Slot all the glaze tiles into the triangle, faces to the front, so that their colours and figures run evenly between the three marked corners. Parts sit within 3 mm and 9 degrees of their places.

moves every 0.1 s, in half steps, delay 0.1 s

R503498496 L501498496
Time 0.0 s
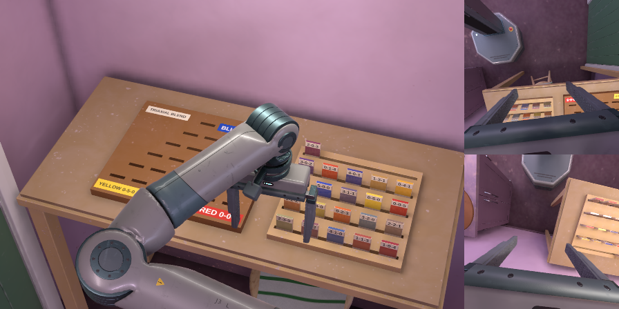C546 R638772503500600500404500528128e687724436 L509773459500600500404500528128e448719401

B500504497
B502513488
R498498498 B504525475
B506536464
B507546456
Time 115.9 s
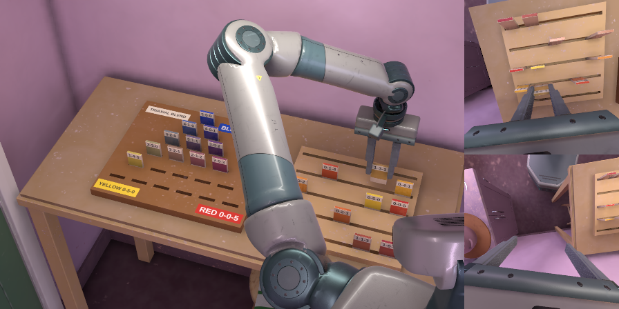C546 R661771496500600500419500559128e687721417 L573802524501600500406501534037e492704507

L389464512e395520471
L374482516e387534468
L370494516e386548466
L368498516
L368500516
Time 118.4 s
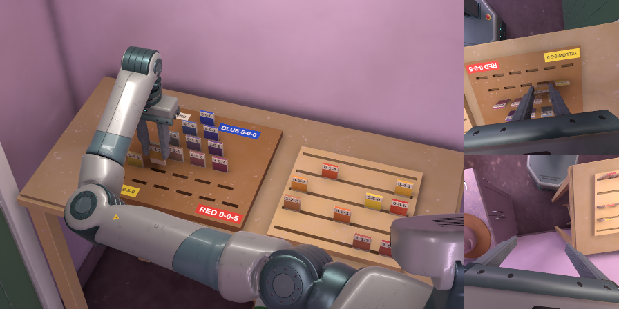C546 R661771496500600500419500559128e687721417 L445807542500600499406501534037e426766463

hold
L500500498
hold
hold
hold
hold
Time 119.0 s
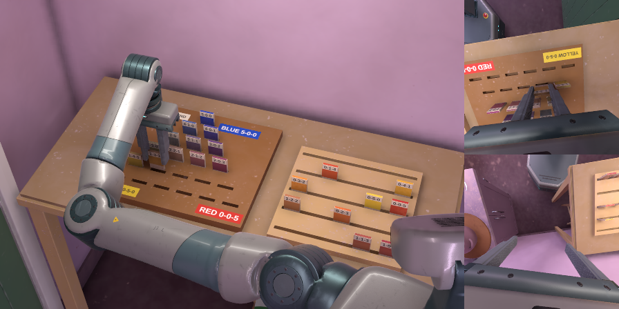C546 R661771496500600500419500559128e687721417 L444810543500600500406500534037e426767463

L501498496
L501504496
L501508496
L501510496
L503510496
L502512498
L500512498
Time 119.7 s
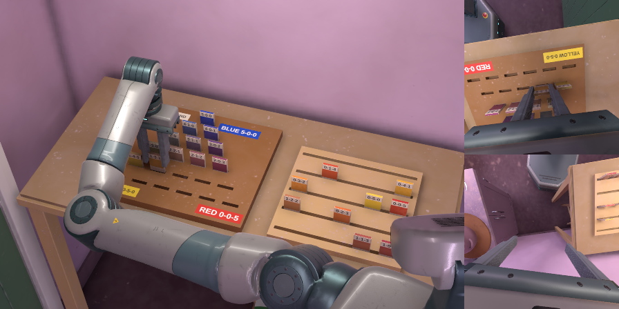C546 R661771496500600500419500559128e687721417 L444812542500600500406500534037e426768462

L501512496
L501512496
L501508496
L501504496
hold
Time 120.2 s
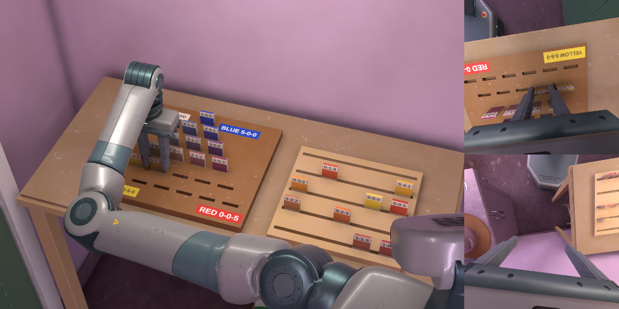C546 R661771496500600500419500559128e687721417 L444815542500600500406500534037e426769462

hold
L500498498500500500510
L500498498500500500509
hold
hold
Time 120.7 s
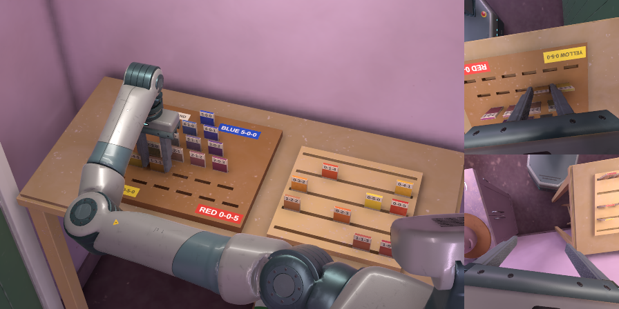C546 R661771496500600500419500559128e687722417 L444816542500600500406500534046e426769462

L500490498
L501470496
L505450495
L518436490e502478512
L537436483e502478512
L569450469e503484510
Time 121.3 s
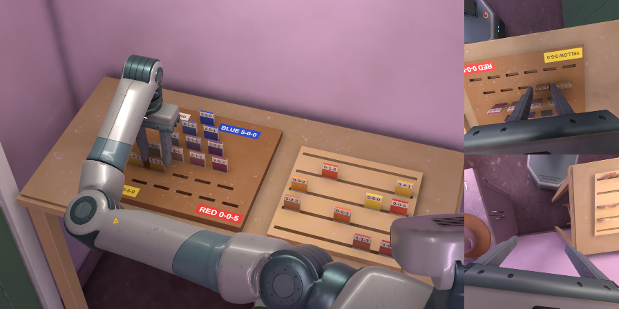C546 R661771496500600500419500559128e687721417 L446807542500600500406500534046e426766463

L597468459e503492508
L616484452
L620492448
L623496447
L623498447
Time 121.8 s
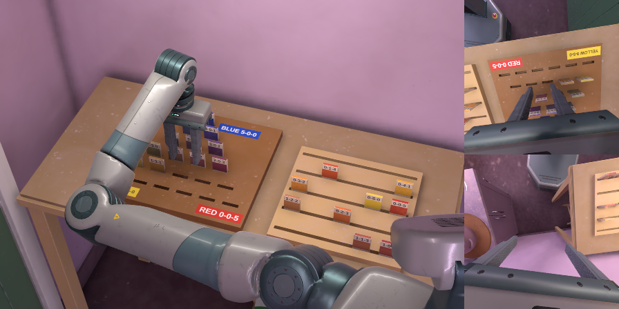C546 R661771496500600500419500559128e687722417 L468802533499600500406499534046e427765466

L623498447
L625498447
L625498445
L625500447
L623500447
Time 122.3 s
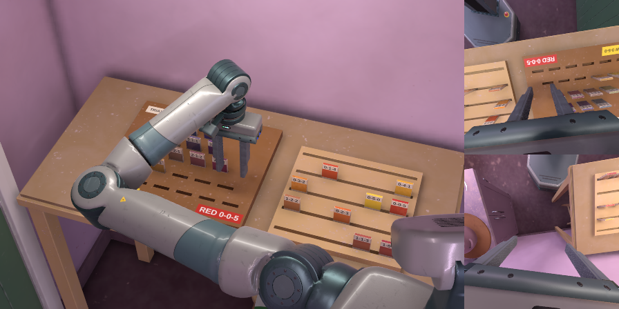C546 R661771496500600500419500559128e687722417 L495802522499600500406499534046e431756474

L620500448
L614502450
L601508456
L573516468
L544520478e527476526
